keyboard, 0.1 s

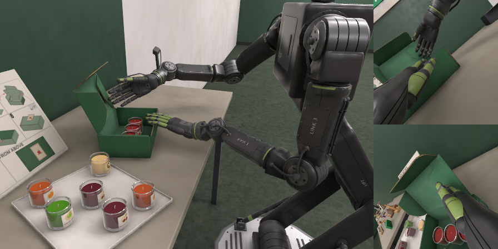R -180 312 945, -1 13 -99, -97 23 4, 29, tips 56 104 74, 27 144 97, 4 152 103, -17 145 97, -40 123 85. L -67 475 902, -58 78 24, 69 63 -36, 31, tips 55 -104 75, 27 -145 95, 4 -155 101, -18 -145 97, -40 -124 83. Base. Camera 1257, 1 42 91, 100 -2 0

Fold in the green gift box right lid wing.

R> a1 s1 middle 1 0 1 L> x15
